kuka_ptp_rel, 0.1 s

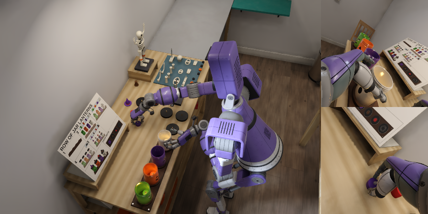R joints 79 12 -55 50 48 -47 -1, 663 -50 25, -1 0 -100, 87 50 0, 18, tips 15 24 124, 16 70 126, 7 43 73, -10 40 65. L joints 19 4 -55 113 102 97 -28, 398 59 126, 93 -1 -36, -1 -100 0, 96, tips 15 9 124, 21 -103 125, 3 -103 126, -13 -103 122. Torso joints 437. Base. Camera 54 939 1552, 26 -59 -77, -94 -34 -6

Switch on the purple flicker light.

R: GRIP(2.1)
R: SET_thumb({thumb_x 0.1, thumb_y 3.2, thumb_z -0.8})
R: SET_index({index_x 0.3, index_y -3.0, index_z -1.2})
R: SET_middle({middle_x 0.0, middle_y 0.0, middle_z -1.7})
R: SET_ring({ring_x 0.0, ring_y 0.0, ring_z -1.6})
L: PTP_REL {A1 -0.05, A2 0.12, A3 -0.10, A4 0.22, A5 0.04, A6 -0.11, A7 -0.13}
L: GRIP(95.8)
